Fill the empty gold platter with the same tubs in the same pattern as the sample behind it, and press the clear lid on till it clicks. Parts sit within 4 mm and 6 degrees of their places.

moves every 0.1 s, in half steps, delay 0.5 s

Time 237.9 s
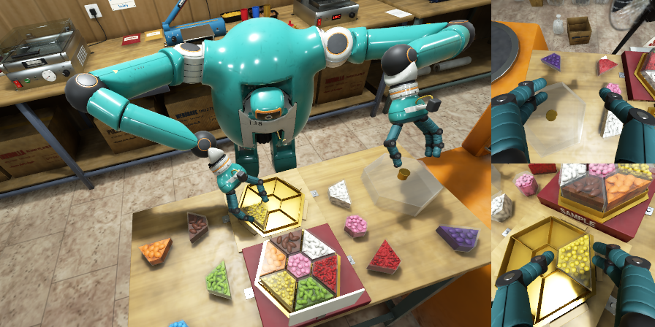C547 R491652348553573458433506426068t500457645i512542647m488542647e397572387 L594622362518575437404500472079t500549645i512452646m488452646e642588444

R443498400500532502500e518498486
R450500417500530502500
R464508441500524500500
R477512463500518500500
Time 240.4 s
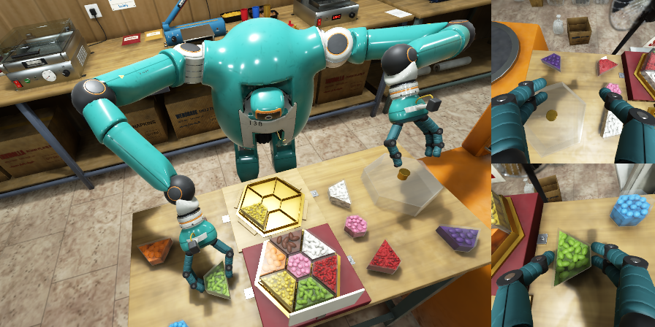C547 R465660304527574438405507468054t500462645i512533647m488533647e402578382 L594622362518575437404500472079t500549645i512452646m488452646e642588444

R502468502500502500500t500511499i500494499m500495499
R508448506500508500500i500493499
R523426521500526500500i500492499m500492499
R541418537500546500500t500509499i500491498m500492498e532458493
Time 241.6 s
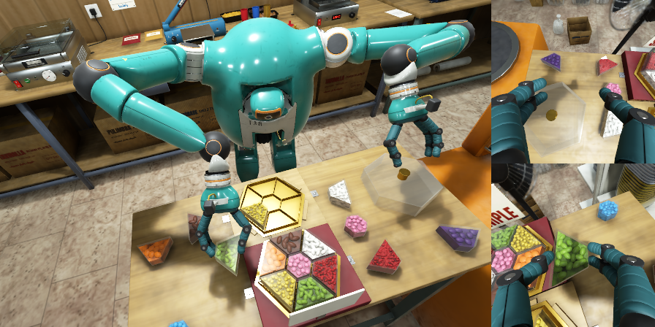C547 R481636320489574433404508525050t500463646i512530647m488530646e421565377 L594622362518575437404500472079t500549645i512452646m488452646e642588444

R560524558500562502500e627508525
R543532541500552502500e599506529
R525538525500534500500e567512520
R514534512500520498500e540514511
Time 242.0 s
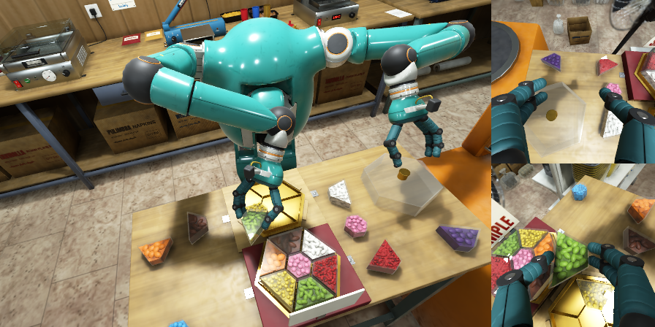C547 R496635336460574446426508567050t500463646i512530647m488530646e454566372 L594622362518576437404500472079t500549645i512452646m488452646e642588444

R506522504e514514502
R502510502
R500502500
hold
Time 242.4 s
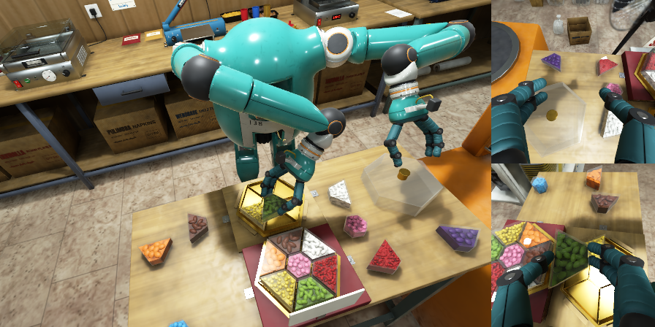C547 R508642348440573469462508592050t500463646i512530647m488530646e476568378 L594622362518575437404500472079t500549645i512452646m488452646e642588444

hold
hold
R502508500496500502500
R502518502
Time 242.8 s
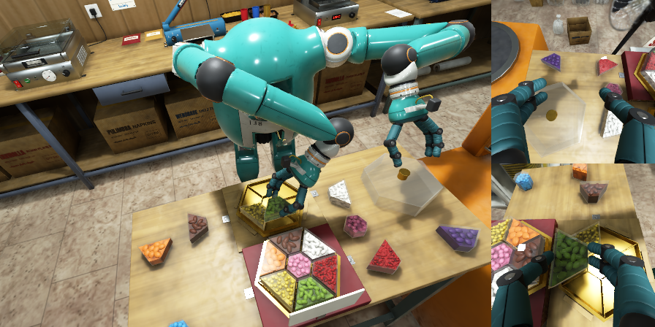C547 R509645349439574471466508594050t500463646i512530647m488530646e478570378 L594622362518575437404500472079t500549645i512452646m488452646e642588444

R502528502
R500532500498500500500
R500532500
R502530502
R500526502
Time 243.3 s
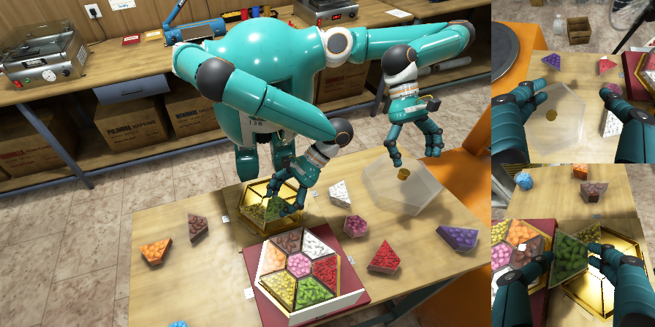C547 R509647349439573470465509593050t500463646i512530647m488530646e479572378 L594622362518575437404500472079t500549645i512452646m488452646e642588444

R500524500
R500518500
R500512500
hold
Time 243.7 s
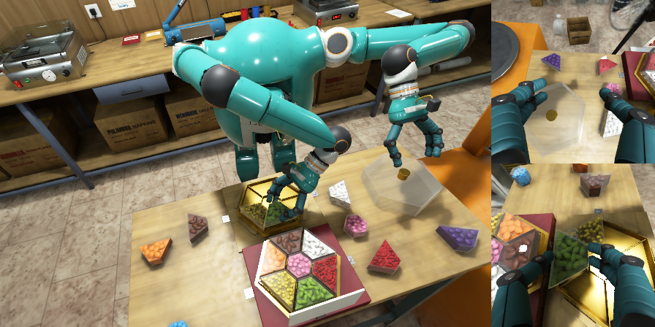C547 R509653349438573470466510593050t500462646i512530647m488530646e480576378 L594622362518575437404500472079t500549645i512452646m488452646e642588444

hold
hold
R500502500t500505499i500496499m500497499
Rt500501500i500499500m500499500
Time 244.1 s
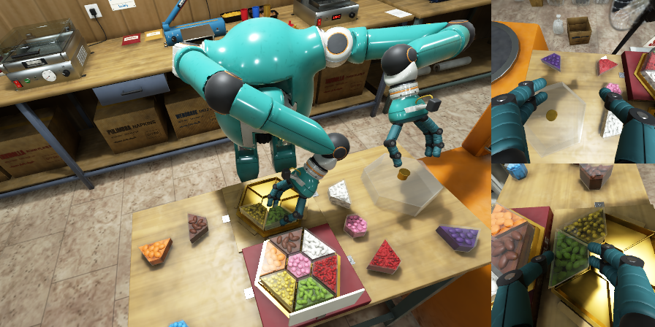C547 R509657349438573470466510593050t500463646i512530647m488530646e481579377 L594622362518575437404500472079t500549645i512452646m488452646e642588444

Rt500498500i500501500m500501500
R500498500t500497500i500503500m500503500
R500482500t500496500i500504500m500504500
R496460498t500493500i500511500m500511500
R474442491502502498500t500489500i500516500m500515500
R446436485504502498500t500493500i500513500m500513500
R411456476506502496500t500497500
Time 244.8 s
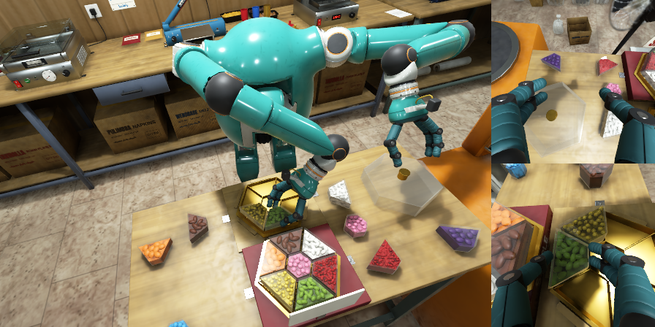C547 R509658349438573470465510593054t500460646i512531647m488531646e481579377 L594622362518575437404500472079t500549645i512452646m488452646e642588444

R385484469506504494500
R371500466506504494500
R371500466506504496500
R373500467506502496500
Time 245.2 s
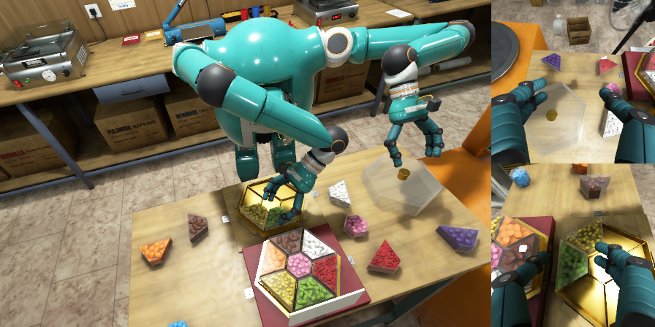C547 R501645347439574471466509594079t500450646i512546647m488546647e474570376 L594622362518575437404500472079t500549645i512452646m488452646e642588444

R373500467506502496500e392484511
R371498466506502494500e393486519
R375498467504502494500e399492525
R373498465504504496500
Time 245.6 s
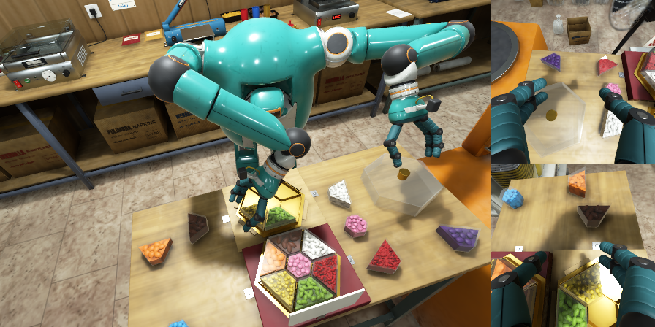C547 R477645340442577475469506595080t500450646i512548647m488548647e448564373 L594622362518575437404500472079t500549645i512452646m488452646e642588444

R377500467506504496500
R391504471506502496500
R409508476504502496500
R440520484502502496500
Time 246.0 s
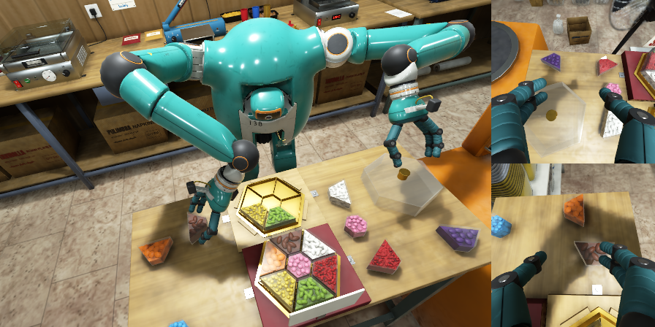C547 R446645332445581480470504595080t500451646i512548647m488548647e425562376 L594622362518575437404500472079t500549645i512452646m488452646e642587444

R472530493
R492524496
R498510498
hold
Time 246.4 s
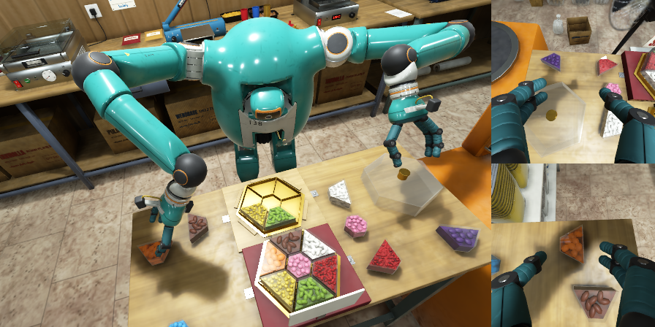C547 R425646327447583484472501596080t500451646i512548647m488548647e409564382 L594622362518575437404500472079t500549645i512452646m488452646e642588444

hold
R502512496t500506500i500495500m500495500
R504526494
R504534496m500495500e514514486
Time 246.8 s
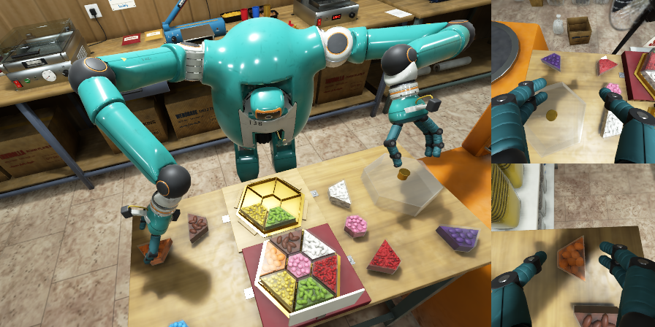C547 R421650326447584485473500596080t500451646i512548647m488548647e407566382 L594622362518575437404500472079t500549645i512452646m488452646e642588444

R502536498i500495500m500495500
R500532498t500504500i500495500m500495500
R500528500t500504500i500495500m500495500
R500520500t500505500i500495500m500495500
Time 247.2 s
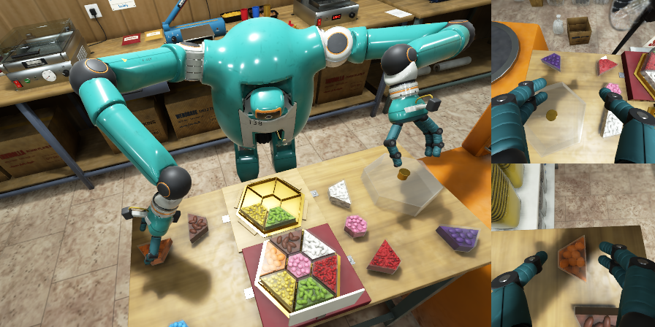C547 R422653325447584485473500596073t500455646i512545647m488545647e408568381 L594622362518575437404500472079t500549645i512452646m488452646e642588444

R500514500t500505500i500495500m500495500
R500506500t500505500i500495500m500495500
Rt500505500i500495500m500495500
Rt500505500i500495500m500495500
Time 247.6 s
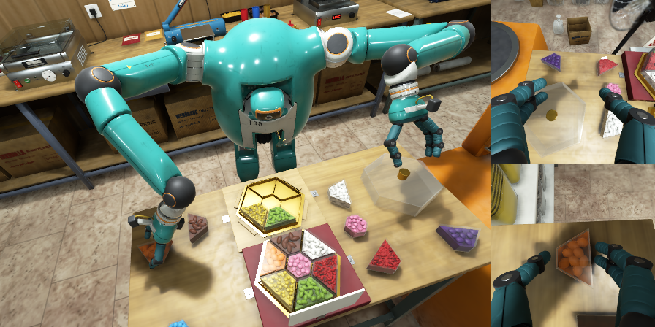C547 R422661325447584485473500596062t500459646i512539647m488538647e410571379 L594622362518575437404500472079t500549645i512452646m488452646e642588444

Rt500501500i500495500m500495500
Rt500503499i500498499m500498499
Rt500507498i500496499m500496499
R500496500t500511498i500494499m500495499
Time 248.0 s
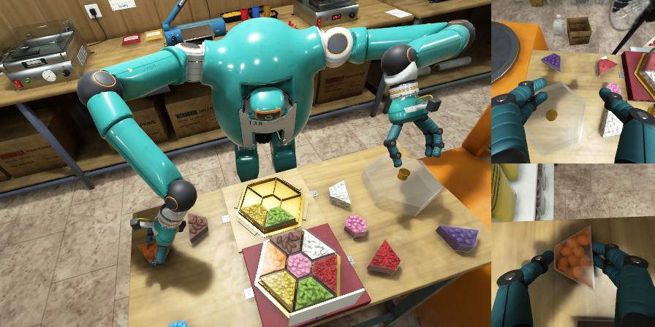C547 R422662324447584485473501596051t500465646i512533647m488533647e410572379 L594622362518575437404500472079t500549645i512452646m488452646e642588444

R500486500m500494499
R506466502500498500500i500493499m500493499
R516448510500492500500
R539436527500476500500
R567434544500464500500
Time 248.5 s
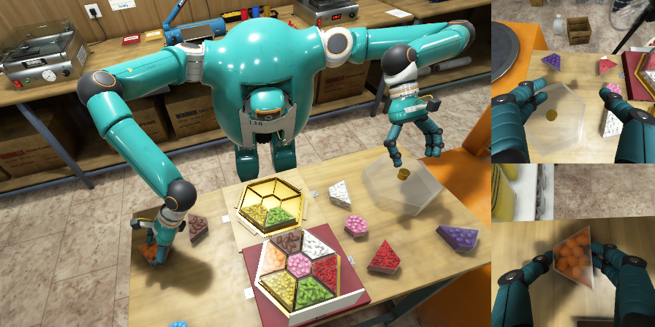C547 R422662324447584485473501596050t500465645i512533647m488532646e410572379 L594622362518575437404500472079t500549645i512452646m488452646e642588444

R588444558502458500500e508452516
R600460565502456500500e520456509
R604474569502458500500e532466499
R606486571502458500500e542474491
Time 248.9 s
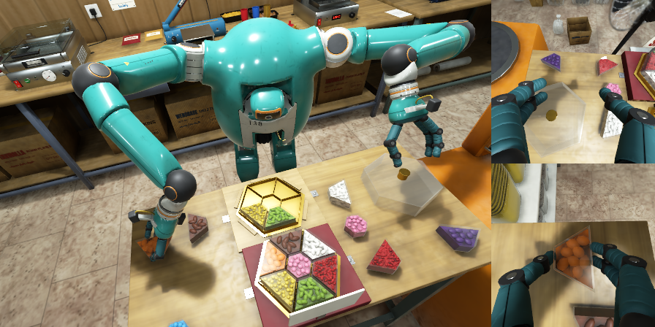C547 R428650328450584478461501592050t500466645i512533647m488533646e408566382 L594622362518575437404500472079t500549645i512452646m488452646e642588444

R608494571502458500500
R606498569500458498500
R604500569500458498500
R600500567502458500500e574488484
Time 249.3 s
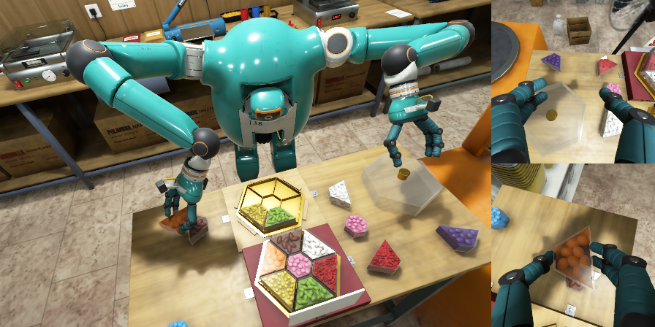C547 R447642340457583465437500578050t500466645i512533647m488533646e412557384 L594622362518575437404500472079t500549645i512452646m488452646e642588444

R590500558502458500500e570486490
R577502550502460498500e556494494
R553510535502470498500e538504493
R529518521502482500500e526510491
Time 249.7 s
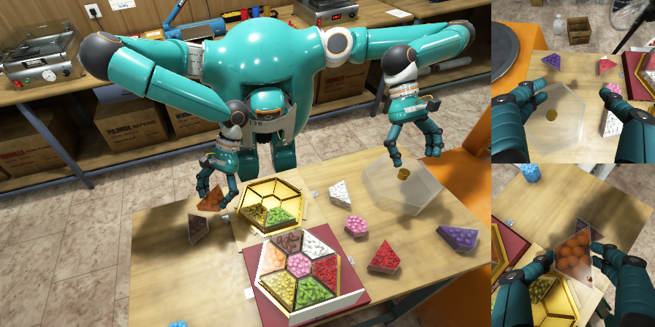C547 R474642357472583452414500550050t500466645i512533647m488533646e425554380 L594622362518575437404500472079t500549645i512452646m488452646e642588444

R514514510500490500500e514508494
R504508504e504506496
R502500500e500498500
hold
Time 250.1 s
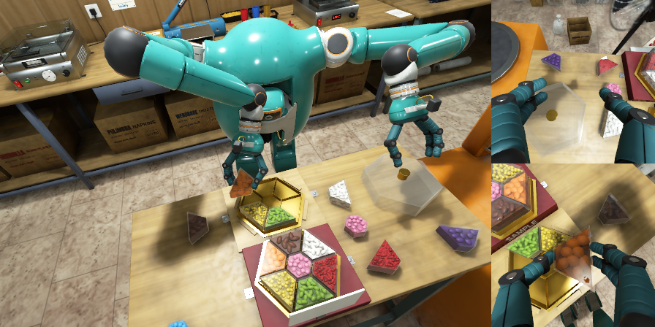C547 R488642366484584447404500528050t500466645i512533647m488533646e438553378 L594622362518575437404500472079t500549645i512452646m488452646e642588444

hold
hold
R500512490500500498500
R501526480
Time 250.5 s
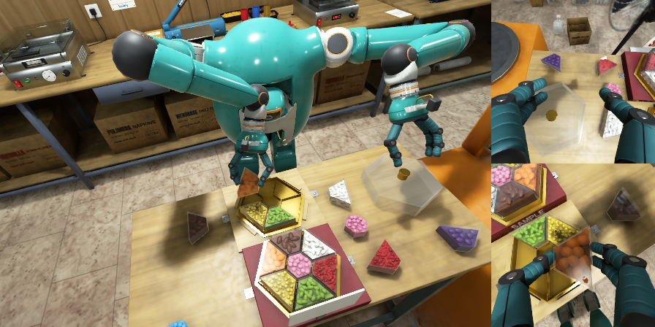C547 R490645367487584447403500524050t500466645i512533647m488533646e440554377 L594622362518576437404500472079t500549645i512452646m488452646e642588444

R500538486
R500542496
R500540500
R500534500
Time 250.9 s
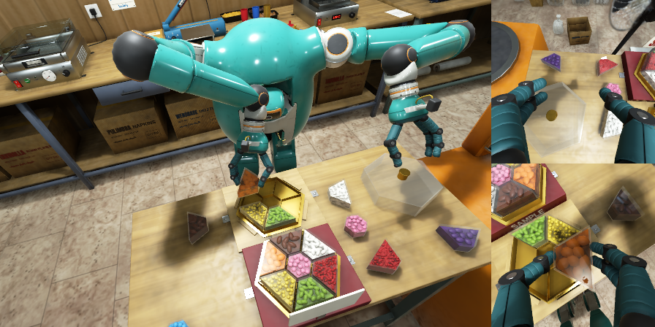C547 R490646366487584447403500524050t500466645i512533647m488533646e440554377 L594622362518575437404500472079t500549645i512452646m488452646e642588444

R500526502
R500518502e508510496
R500510500e502502498
Re502500500
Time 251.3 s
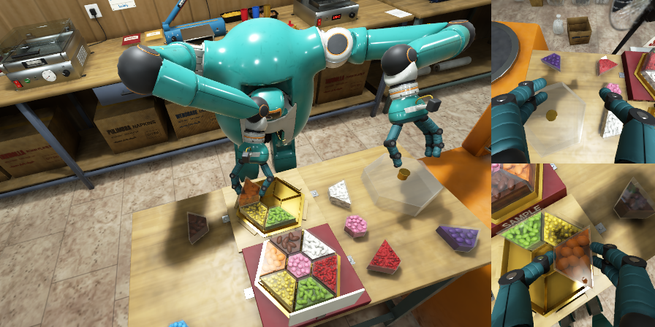C547 R490654364487584447403500524050t500466645i512533647m488533646e441561374 L594622362518575437404500472079t500549645i512452646m488452646e642588444

hold
hold
R500500500t500506499i500494499m500495499
R500502500t500502500i500498500m500498500
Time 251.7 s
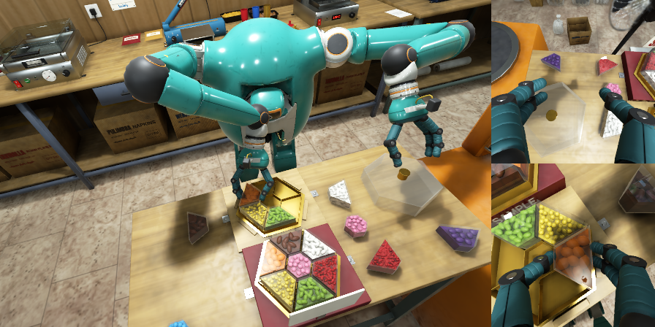C547 R490658365487584447403501524050t500466645i512533647m488533646e443564373 L594622362518575437404500472079t500549645i512452646m488452646e642588444

Rt500499500i500501500m500501500
R500496500t500498500i500502500m500502500
R500476500t500497500i500504500m500504500
R492456496500496498500t500496500i500505500m500504500
R459452477496478494500t500489500i500512500m500512500
R421460458492462492500t500489500i500511500m500512500e349462548
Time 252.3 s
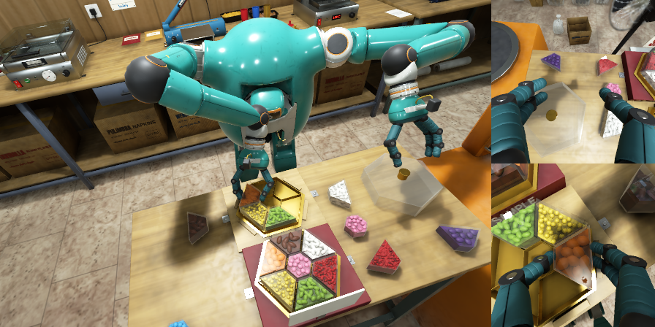C547 R490659365487584447403501524051t500465646i512533647m488533647e443565373 L594622362518575437404500472079t500549645i512452646m488452646e642588444

R395478449492456490500e320478573
R389492447492454490500e311500597
R393500453492456488500e325522615
R401498461488460486500e342542630
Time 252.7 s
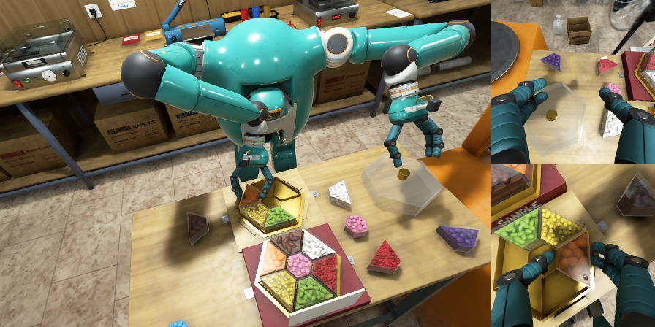C547 R487651362492583445402502517063t500459646i512540647m488539647e434559376 L594622362518575437404500472079t500549645i512452646m488452646e642588444

R417502472486464488500e379552617
R436510482488470490500e424546588
R464506487492482494500e461526551
R486504494e483518520
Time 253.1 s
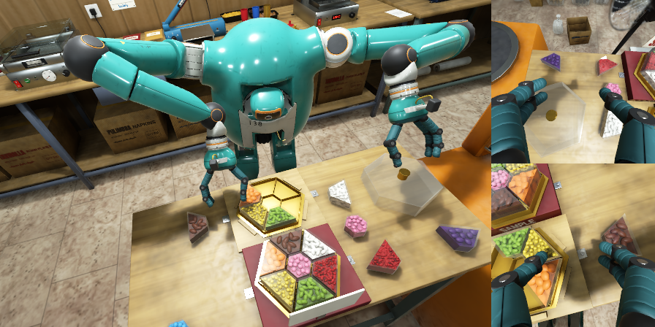C547 R467648352514580442401508488078t500452646i512547647m488547647e395558395 L593622362518575437404500472079t500549645i512452646m488452646e642587444

R498500498e494506506
R500500500500500500500
hold
hold
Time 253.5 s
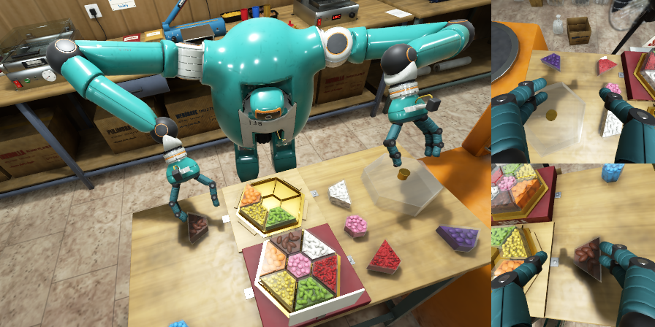C547 R450650347535573441408514462079t500451645i512547647m488548647e377567414 L593622362518575437404500472079t500549645i512452646m488452646e642588444

R498500498t500502500m500499500
R494506496500502498500t500506500i500496500m500495500
R490516492500506498500
R490528492500506500500i500496500m500495500
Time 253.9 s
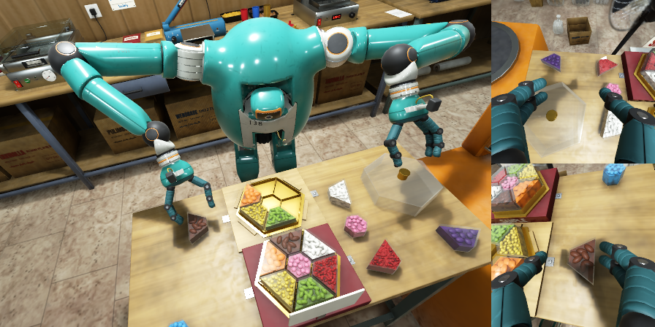C547 R450650346535573441409514462079t500451645i512547647m488548647e376568415 L594622362518575437404500472079t500549645i512452646m488452646e642588444

R494534496t500504500i500495500m500495500
R496536500t500504500i500495500m500495500
R498534500t500504500i500495500m500495500
R500526500t500505500i500495500m500495500
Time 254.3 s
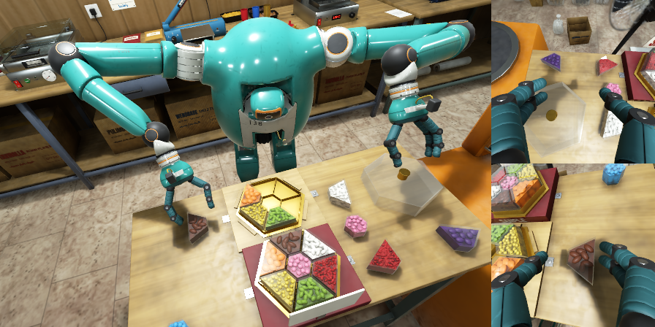C547 R448651345535573441408514464072t500456646i512545647m488544647e376569414 L594622362518575437404500472079t500549645i512452646m488452646e642588444

R500516500t500505500i500495500m500495500
R500508500t500505500i500495500m500495500
Rt500499500i500495500m500495500
Ri500495500m500499500
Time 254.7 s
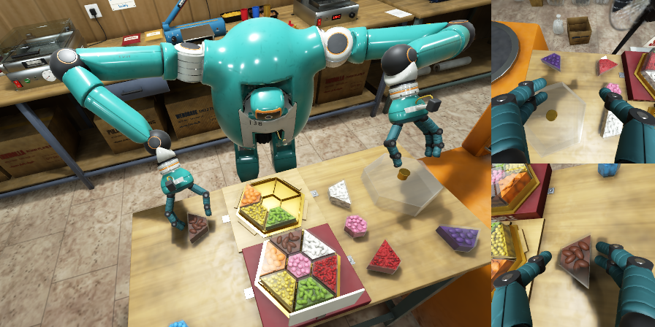C547 R448659345534573440407514465062t500460646i512540647m488539647e376572411 L594622362518575437404500472079t500549645i512452646m488452646e642588444

Rt500504500i500498500m500499500
Rt500509499i500498499m500496499
Rt500513498i500496499m500494499
R500496500t500510498i500494499
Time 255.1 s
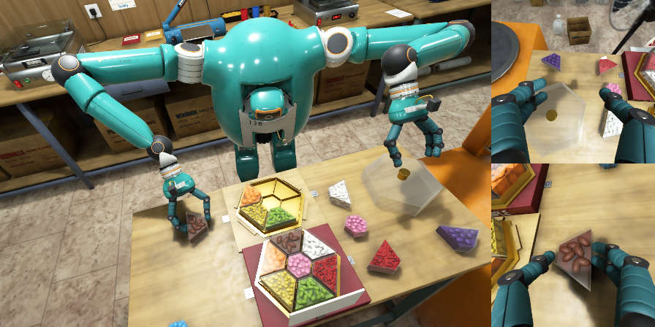C547 R448661345534573440407514465054t500464646i512535647m488535647e377574410 L594622362518575437404500472079t500549645i512452646m488452646e642588444

R500486500500502500500t500510498i500492499m500492499
R506464502500508500500
R518444502500516500500
R546436499500538502500e535474455
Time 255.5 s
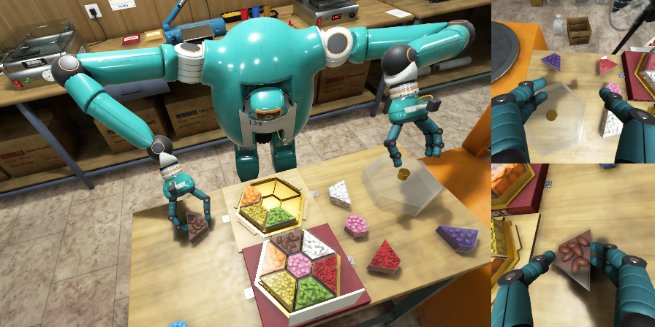C547 R448661345534573440407514465052t500465646i512534647m488534647e377574410 L594622362518575437404500472079t500549645i512452646m488452646e642588444

R574440500502558502500e581474398
R590450518500566502500e620472369
R593464539500566502500e656476366
R591474555500564502500e683482383
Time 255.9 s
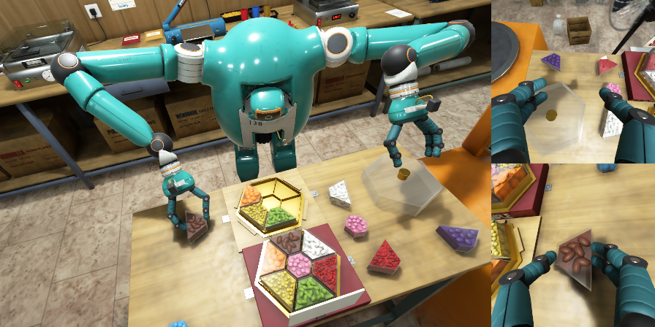C547 R449654345530573438405514471051t500466645i512534647m488534647e377571411 L594622362518575437404500472079t500549645i512452646m488452646e642588444

R588486570500566504500
R588492576498566504500
R594500579500572502500e713504466
R598500579500576502500e712472508
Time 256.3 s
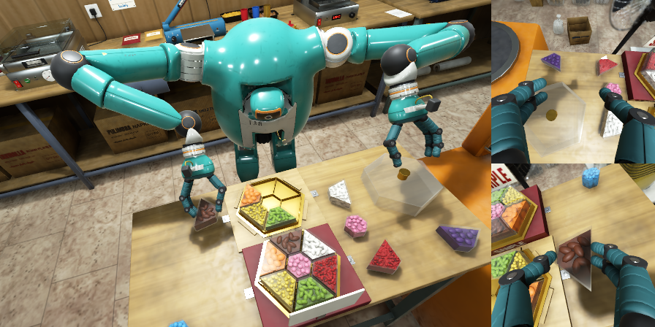C547 R464644348505573432401514509051t500466645i512534647m488534647e400565387 L594622362518575437404500472079t500549645i512452646m488452646e642588444

R586500564498572502500e679458537
R567500546498562500500e625472539
R543514527500544500500e571504520
R526520513502528500500
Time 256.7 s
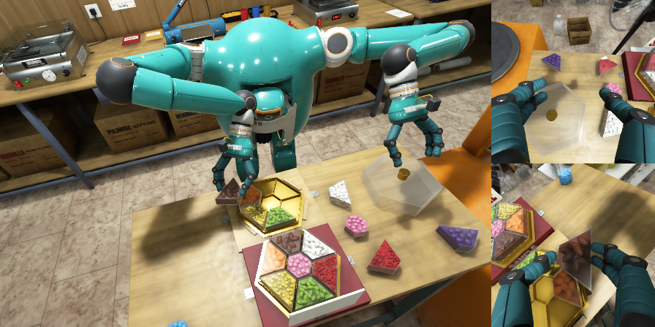C547 R485641365468573440421514560051t500466645i512534647m488534647e443565372 L594622362519576437404500472079t500549645i512452646m488452646e642588444

R512514504500514498500
R504508502
R502502502
hold
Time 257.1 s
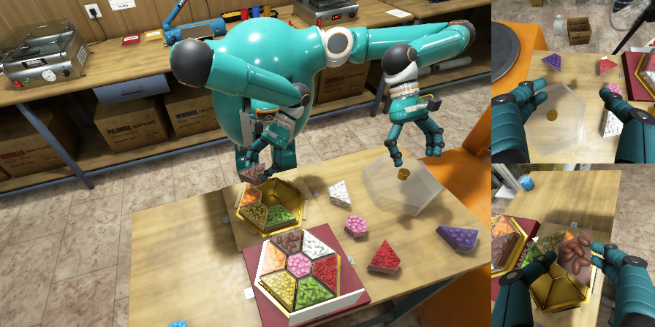C547 R499641376446572458452515587051t500466645i512534647m488534647e472561379 L594622362518576437404500472079t500549645i512452646m488452646e642588444

hold
hold
R502510494502502502500
R504522492504504502500
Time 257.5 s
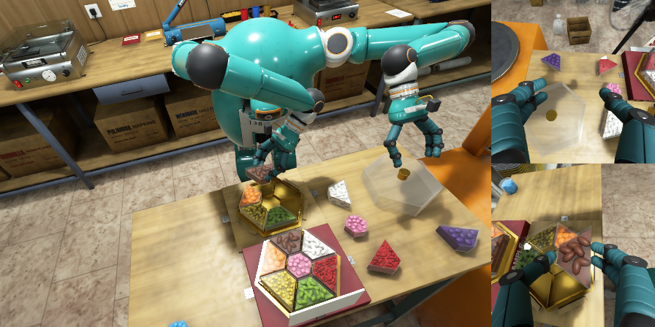C547 R501644377442573463461515591051t500466645i512534647m488534647e475563379 L594622362518575437404500472079t500549645i512452646m488452646e642588444

R504532494504504500500
R502536498
R500536500
R500530502
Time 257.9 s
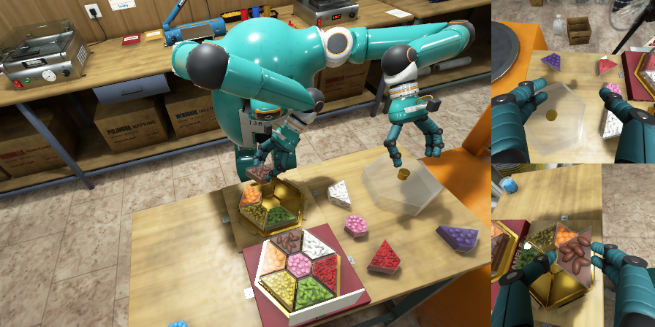C547 R501645377442573464461514591051t500466645i512534647m488534647e475564379 L594622362518575437404500472079t500549645i512452646m488452646e642588444

R500522502
R500514500
R500508500
hold
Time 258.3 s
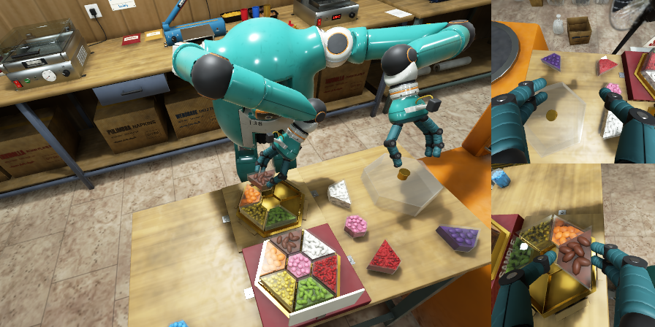C547 R502653376441573466463512592051t500466645i512534647m488534647e477569377 L594622362518575437404500472079t500549645i512452646m488452646e642588444

hold
R500500500
Rt500507499i500494499m500494499 L500500498500498500500
Rt500502500i500498500m500498500 L496502492502488502500
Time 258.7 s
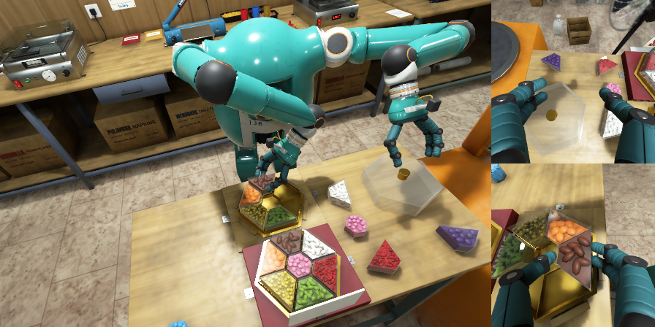C547 R502656376441573466462512592051t500466645i512534647m488534647e477572377 L594622362518575437404500472079t500549645i512452646m488452646e642588444

R500502500t500499500i500501500m500501500 L492504484506476504500
Rt500498500i500502500m500502500 L487508472508460508500
R500498498t500497500i500503500m500503500 L481510461510444510500e453524385
R500480498t500496500i500504500m500505500 L475512449512434512500e439490382
R494460496500498500500t500488500i500511500m500511500 L470514439510428514500e431470390
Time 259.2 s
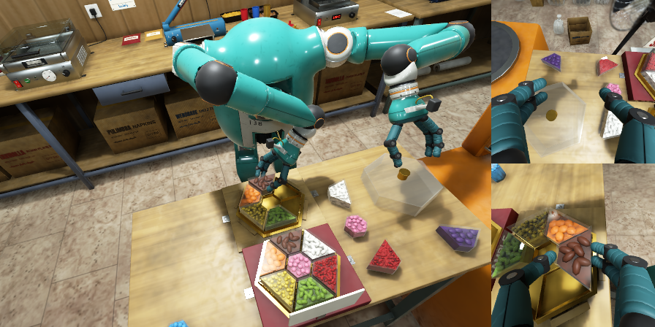C547 R502656376441573466462512592052t500465646i512534647m488534647e477572377 L593622361521576439406499466079t500549645i512452646m488452646e641589441

R474442483500486500500t500489500i500511500m500511500 L468518433506426518500e429462406
R449436467504474500500 L470524431504424518500e428460420
R423438448504464502500 L468526431501424520500e426458430
R406448437504460502500 L468528431497424520500e426460440
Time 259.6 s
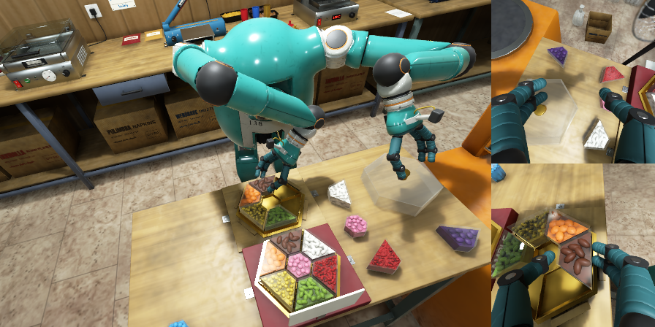C547 R502655376441573466462512592058t500462646i512537647m488537647e477571377 L590625354534582455424496435079t500549645i512452646m488452646e632594419

R398458433506460502500t500499500 L470532431496426518500e425482446
R398460431504462502500 L472532431492426518500e425508450
R398464431504464502500 L474536435488426518500
R398466431504464502500 L476538441486428516500
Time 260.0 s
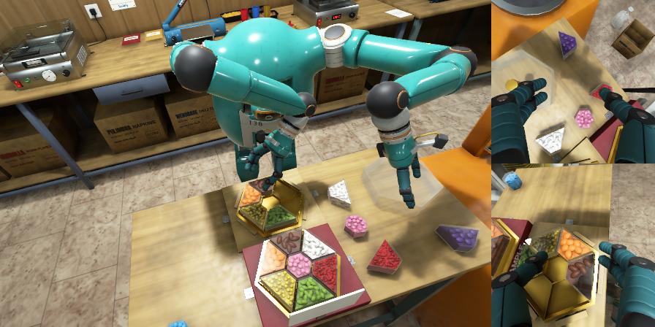C547 R489640367449574456444510582079t500452646i512548647m488548647e462559376 L582630338541590483479491403079t500549645i512452646m488452646e616585400

R396468429504462502500e350492566 L481538451488434512500
R394470427502460504500 L485538464488444508500
R396474429502460504500 L491538476490460504500
R400476431502462504500 L494536486492476502500
